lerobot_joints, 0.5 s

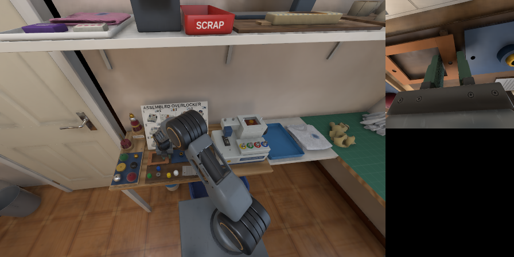R joints -32 48 95 -1 37 34, 474 259 29, 1 0 -100, -2 -100 0, 27. Torso joints 521. Base. Camera 19 155 749, 68 -10 -73, -14 -99 0
{"j1.pos": -32.1, "j2.pos": 48.4, "j3.pos": 94.8, "j4.pos": -0.6, "j5.pos": 36.5, "j6.pos": 33.8, "grip.pos": 28, "t1.pos": 520.9, "forward.pos": 0.0, "left.pos": 0.0, "turn_left.pos": 0.0}

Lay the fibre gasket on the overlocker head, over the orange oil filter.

{"j1.pos": -31.8, "j2.pos": 46.1, "j3.pos": 95.8, "j4.pos": -0.5, "j5.pos": 37.9, "j6.pos": 33.5, "grip.pos": 0, "t1.pos": 521.0, "forward.pos": 0.0, "left.pos": 0.0, "turn_left.pos": 0.0}
